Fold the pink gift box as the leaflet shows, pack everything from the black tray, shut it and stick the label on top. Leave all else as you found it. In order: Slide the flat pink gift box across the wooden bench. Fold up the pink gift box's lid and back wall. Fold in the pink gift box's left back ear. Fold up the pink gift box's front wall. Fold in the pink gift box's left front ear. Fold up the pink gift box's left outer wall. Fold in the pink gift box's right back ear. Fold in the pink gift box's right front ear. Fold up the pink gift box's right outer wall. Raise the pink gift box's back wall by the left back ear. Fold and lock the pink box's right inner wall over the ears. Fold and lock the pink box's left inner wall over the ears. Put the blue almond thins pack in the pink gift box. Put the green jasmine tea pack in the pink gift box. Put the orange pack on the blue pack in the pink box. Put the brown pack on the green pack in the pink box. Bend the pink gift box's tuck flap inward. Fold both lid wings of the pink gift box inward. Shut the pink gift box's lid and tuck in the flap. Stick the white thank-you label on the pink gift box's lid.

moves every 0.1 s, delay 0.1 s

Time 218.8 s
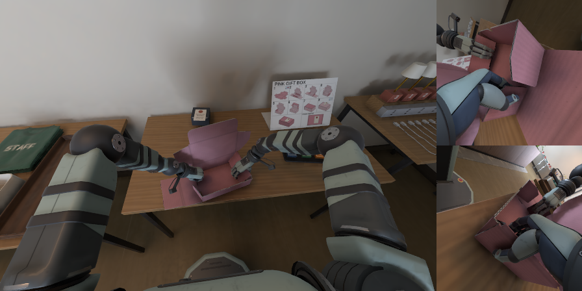C549 R529672347506600503406506466049t514510604i517571605m503571605r490568602e571573312 L470672341490597521401493485000t513469603i517459604m505460603r490455600e435563301

Rt499507500i500498500
R495501499499499501500t500501500i500501500r500501500
R497502499498499503500t500499500m500501500
R499502500498499503500
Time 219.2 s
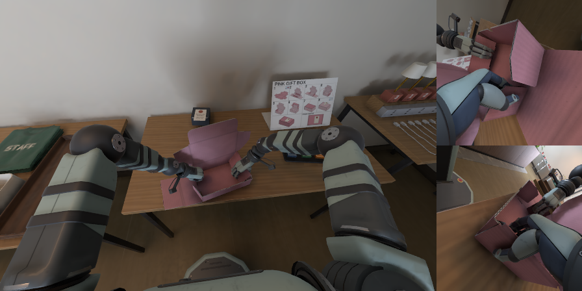C549 R529672347504600503406505466047t514510604i517569605m503570605r490567602e572573312 L470672341490597521401493485000t513469603i517459604m505460603r490455600e435563301

R502502500498500504500
R504501500498500506500t499500500i500501500r500501500
R506501499497501508500t500499500i500502500m500502500r500502500
R506500499497501509500t500495500i500506500m500504500r500505500
